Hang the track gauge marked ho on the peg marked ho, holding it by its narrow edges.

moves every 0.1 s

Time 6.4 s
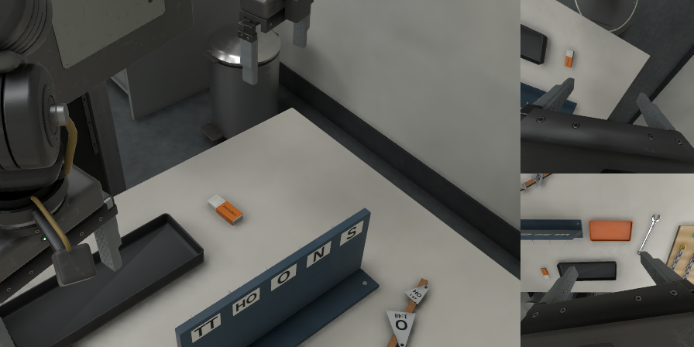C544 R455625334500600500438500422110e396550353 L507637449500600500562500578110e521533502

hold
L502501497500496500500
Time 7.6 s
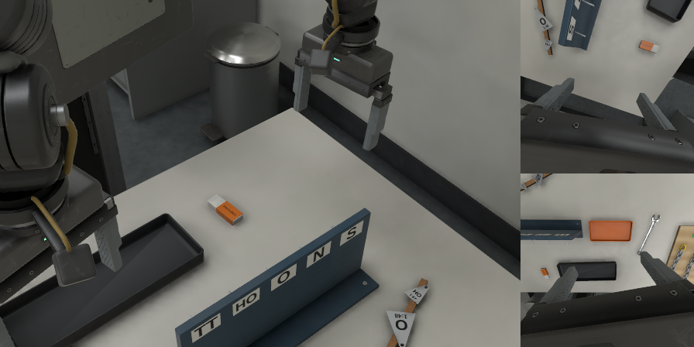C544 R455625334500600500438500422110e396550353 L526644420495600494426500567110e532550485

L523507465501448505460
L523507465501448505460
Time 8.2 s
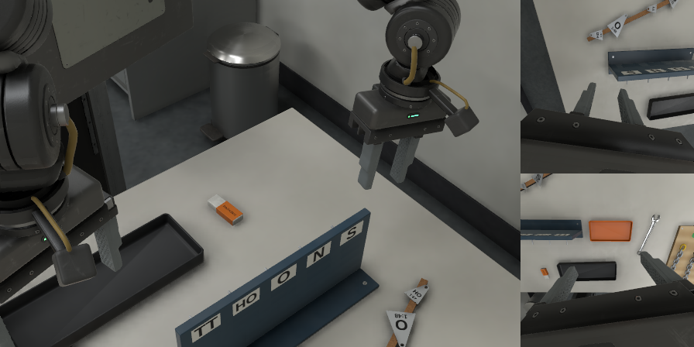C544 R455625334500600500438500422110e396550353 L542650397490599488413486453040e534569469

L519513472503448508500
L517516474503448508500
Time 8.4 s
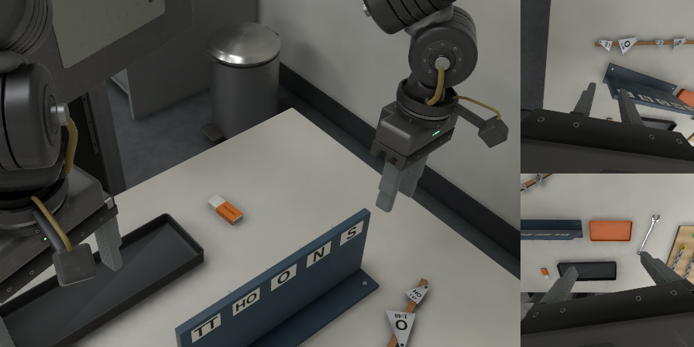C544 R456625334500600500438500422110e396550353 L545652393489599487430483430040e532576463

L516518476503448508500
L514521478504449509500e477536470
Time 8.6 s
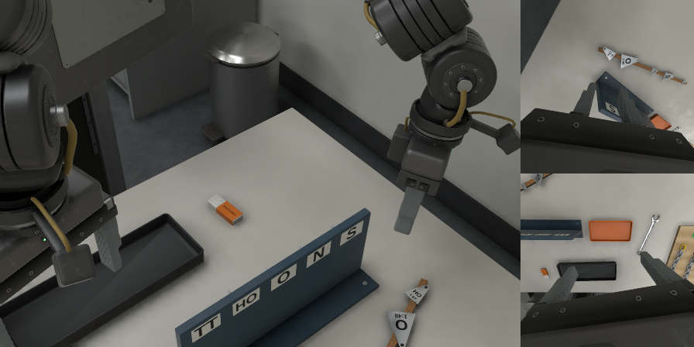C544 R455625334500600500438500422110e396550353 L549657386488598485472482406040e528584456

L512522480504449509500e481532477
L510524484504449509500e491528487
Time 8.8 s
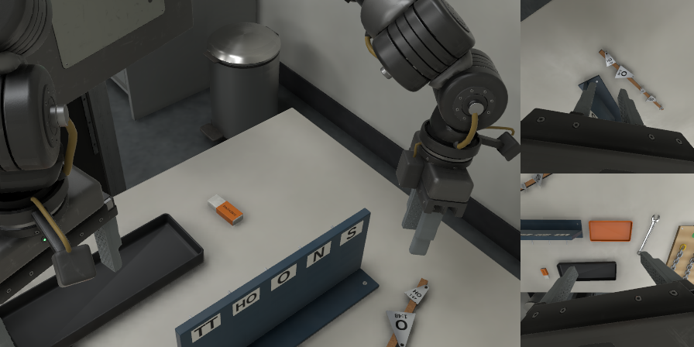C544 R455625334500600500438500422110e396550353 L551661383487598484500484401040e523591451

L508527487504450510500e498526494
L507529490504453510500e502523498
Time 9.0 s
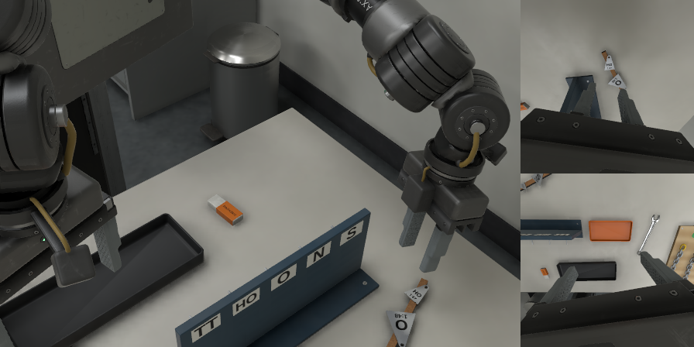C544 R455625334500600500438500422110e396550353 L553668380486597482544490411040e523597449

L505529493504457510500e504520501
L503523496503466508500e506514502
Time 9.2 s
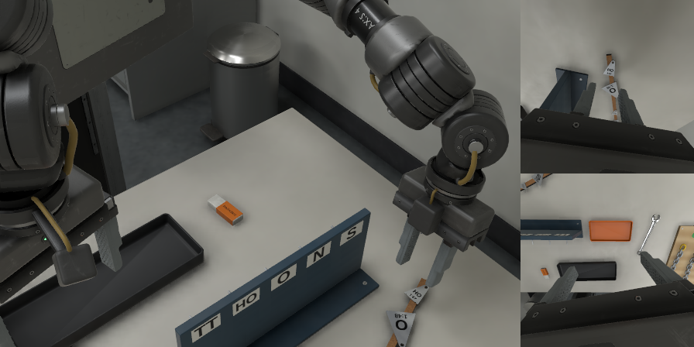C544 R456625334500600500438500422110e396550353 L553674379484597480569496428040e523601449

L501515499502478505500
L500508500501488502500
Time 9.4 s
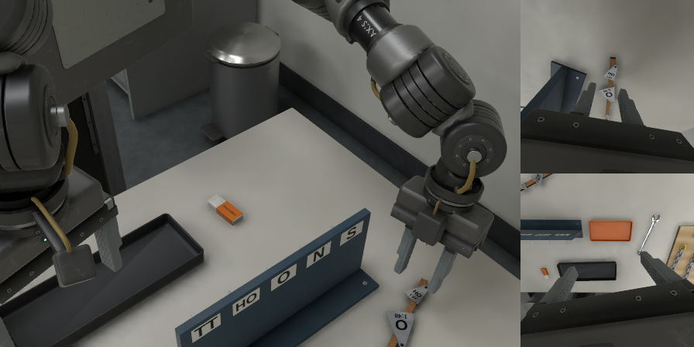C544 R456625334500600500438500422110e396550353 L554676379484597480578499437040e524604449

L500503500
hold
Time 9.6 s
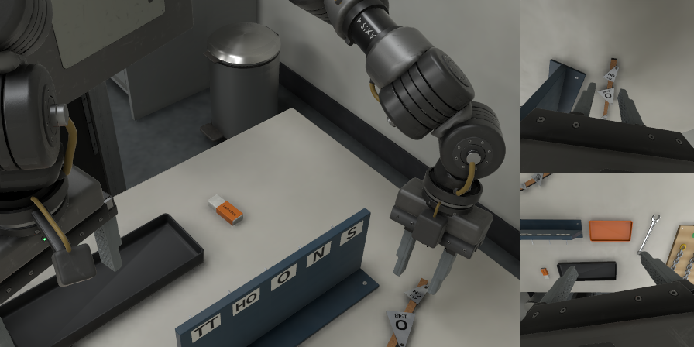C544 R455625334500600500438500422110e396550353 L554677379485597479579500439040e524604449

hold
L500502500
L500514500
